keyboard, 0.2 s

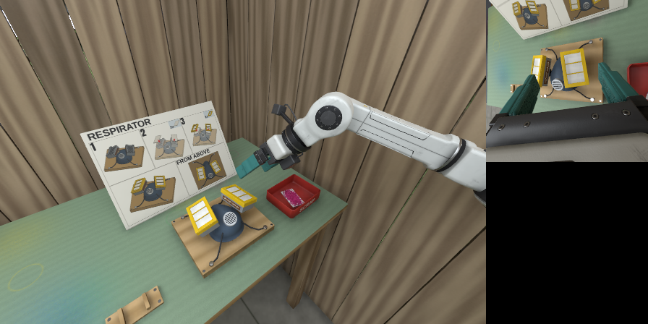R 31 324 432, -63 75 22, 64 34 69, 94. Base. Camera 527, 0 57 82, 100 0 0

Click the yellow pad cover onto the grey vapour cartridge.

> d5 r1 s4
